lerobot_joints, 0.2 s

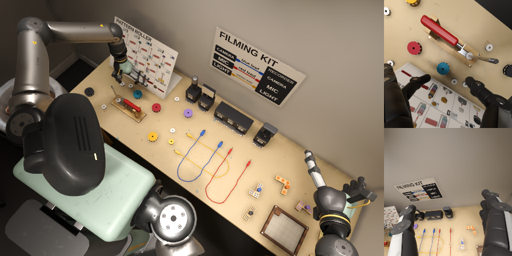R joints 87 133 -58 128 -41 20 -154, 399 -537 600, 92 9 -39, 2 -98 -20, 126, tips 0 -75 145, 23 74 147, 0 74 147, -23 74 147. L joints 99 48 -126 84 -64 19 62, 525 353 159, -14 -12 -98, -44 90 -5, 67, tips 0 43 142, 23 -102 130, 0 -42 143, -23 -102 130. Torso joints 856. Base. Camera 64 -264 1217, 36 17 -92, 52 -86 4
{"right_j1.pos": 87.0, "right_j2.pos": 132.7, "right_j3.pos": -57.5, "right_j4.pos": 127.9, "right_j5.pos": -41.5, "right_j6.pos": 20.1, "right_j7.pos": -154.1, "right_grip.pos": 100, "right_thumb_x.pos": 0.0, "right_thumb_y.pos": -75.3, "right_thumb_z.pos": 145.1, "right_index_x.pos": 23.0, "right_index_y.pos": 73.6, "right_index_z.pos": 146.7, "right_middle_x.pos": 0.0, "right_middle_y.pos": 73.6, "right_middle_z.pos": 146.7, "right_ring_x.pos": -23.0, "right_ring_y.pos": 73.6, "right_ring_z.pos": 146.7, "left_j1.pos": 99.3, "left_j2.pos": 48.0, "left_j3.pos": -126.0, "left_j4.pos": 84.5, "left_j5.pos": -63.7, "left_j6.pos": 19.0, "left_j7.pos": 62.0, "left_grip.pos": 53, "left_thumb_x.pos": 0.0, "left_thumb_y.pos": 43.4, "left_thumb_z.pos": 141.9, "left_index_x.pos": 23.0, "left_index_y.pos": -102.2, "left_index_z.pos": 129.6, "left_middle_x.pos": 0.0, "left_middle_y.pos": -41.8, "left_middle_z.pos": 143.2, "left_ring_x.pos": -23.0, "left_ring_y.pos": -101.6, "left_ring_z.pos": 130.1, "t1.pos": 855.5, "forward.pos": 0.0, "left.pos": 0.0, "turn_left.pos": 0.0}

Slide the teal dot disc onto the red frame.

{"right_j1.pos": 87.2, "right_j2.pos": 132.9, "right_j3.pos": -58.2, "right_j4.pos": 128.1, "right_j5.pos": -41.2, "right_j6.pos": 19.9, "right_j7.pos": -154.4, "right_grip.pos": 100, "right_thumb_x.pos": 0.0, "right_thumb_y.pos": -75.3, "right_thumb_z.pos": 145.1, "right_index_x.pos": 23.0, "right_index_y.pos": 73.6, "right_index_z.pos": 146.8, "right_middle_x.pos": 0.0, "right_middle_y.pos": 73.6, "right_middle_z.pos": 146.8, "right_ring_x.pos": -23.0, "right_ring_y.pos": 73.6, "right_ring_z.pos": 146.8, "left_j1.pos": 92.4, "left_j2.pos": 45.7, "left_j3.pos": -125.9, "left_j4.pos": 82.9, "left_j5.pos": -55.7, "left_j6.pos": 11.7, "left_j7.pos": 52.5, "left_grip.pos": 53, "left_thumb_x.pos": 0.0, "left_thumb_y.pos": 42.7, "left_thumb_z.pos": 142.0, "left_index_x.pos": 23.0, "left_index_y.pos": -101.6, "left_index_z.pos": 129.2, "left_middle_x.pos": 0.0, "left_middle_y.pos": -41.7, "left_middle_z.pos": 143.9, "left_ring_x.pos": -23.0, "left_ring_y.pos": -103.0, "left_ring_z.pos": 128.8, "t1.pos": 858.0, "forward.pos": 0.2, "left.pos": 0.1, "turn_left.pos": 0.0}
